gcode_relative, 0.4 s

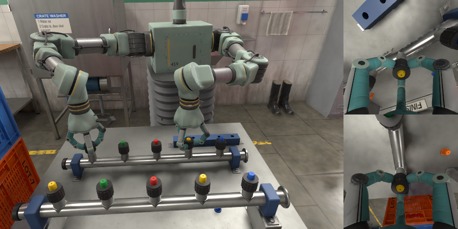R 463 -415 97, -1 0 -100, 70 -72 -1, 29, tips 0 -24 132, 19 10 131, -20 11 132. L 512 -90 98, 0 0 -100, 20 98 0, 29, tips 0 23 131, 19 -10 132, -20 -10 131. Base. Camera 1083 -261 549, -86 17 -49, 21 98 -1

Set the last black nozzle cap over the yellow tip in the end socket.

T1 G91 G1 X-0.1 Y0.3 Z-2.4 A0.0 B-0.1 C-26.6 S14.7
T2 G91 G1 X-0.4 Y0.1 Z-2.3 A0.0 B0.1 C-26.7 S14.0
